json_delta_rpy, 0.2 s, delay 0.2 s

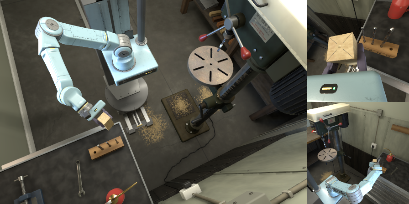R 516 -261 162, 80 43 -42, 47 -88 0, 42. Base. Camera 797 -191 1028, -31 21 -93, 42 90 6

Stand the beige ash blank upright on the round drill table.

{"arm": {"position": {"x": -5.0, "y": 48.7, "z": -2.0}, "rotation": {"roll": -0.1, "pitch": 0.0, "yaw": 3.9}, "grip": 0.45}}
